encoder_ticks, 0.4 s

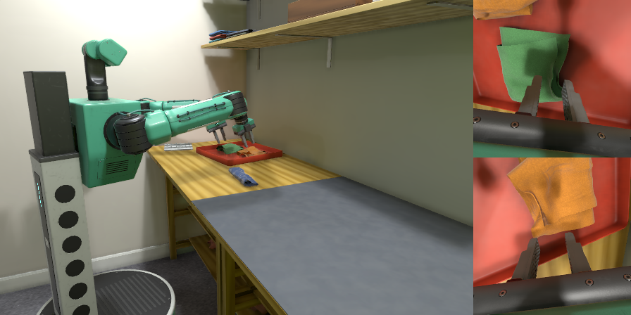R joints 102 10 -107 62 -91 73 -26, 793 -48 89, 34 -6 -94, 92 -18 35, 35. L joints 91 30 -87 75 80 -76 116, 771 159 77, 32 -10 -94, -88 33 -33, 28. Torso joints 491. Base. Camera -381 -1290 443, 64 73 -25, 75 -66 0
3206,2163,835,2751,1011,2874,1750,35,3081,2385,1054,2906,2961,1186,3370,28,491,0,0,2048

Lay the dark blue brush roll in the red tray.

3235,2285,834,2906,1044,2908,1796,41,3103,2309,1053,2782,3052,1046,3175,28,491,0,0,2048
